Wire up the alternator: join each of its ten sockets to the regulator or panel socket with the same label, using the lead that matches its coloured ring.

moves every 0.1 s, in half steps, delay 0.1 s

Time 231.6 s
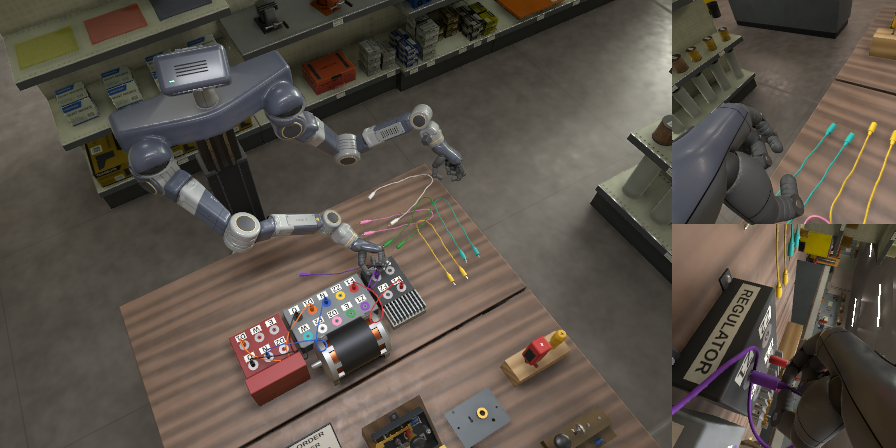C557 R510877434524550417596500528004t517533606i518561607m507543571r490541563l479539558e410813439 L570848507491589456402500519014t517474607i517432608m506457574r490460566l479461559e486847544

Rt500498500i499502500r500500502l500500501
R496498501
R496506501498500498500i500499500
R498512500496500499500t500501500
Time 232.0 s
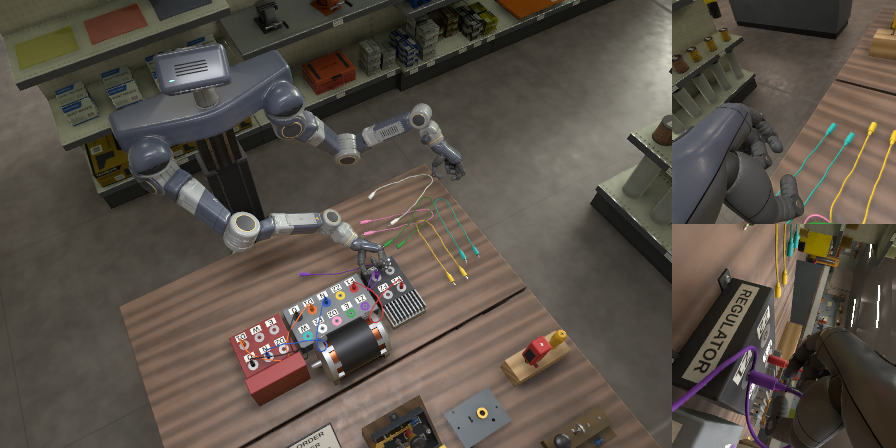C557 R510876434524550417596500528011t517529606i518565607m507544574r490541566l479539559e410813439 L570848508491589456402500519014t517474607i517432608m506457574r490460566l479461559e485847544

R498512500496500499500
R498510500496500499500
R496512503496500499500
R496512501496500499500
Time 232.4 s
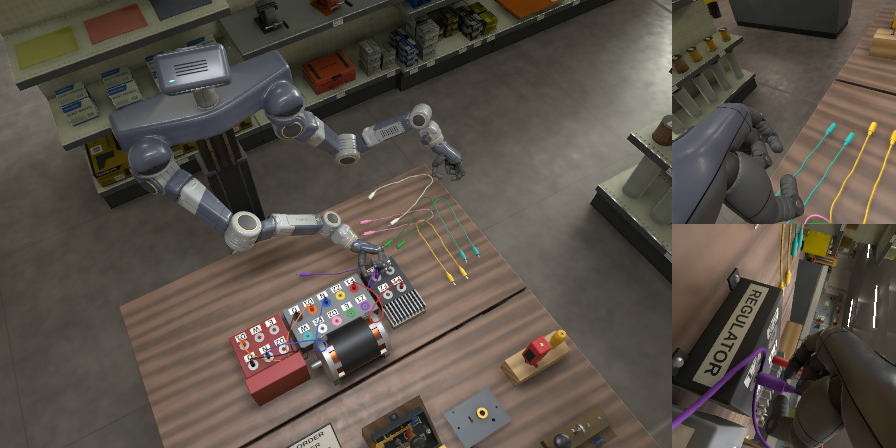C557 R511879434525547415596500528010t517530607i518565607m507544574r490541566l478539559e411815441 L570848508491589456402500519014t517474607i517432608m506457574r490460566l479461559e485847544

hold
hold
hold
Rt500504500i500495501
hold
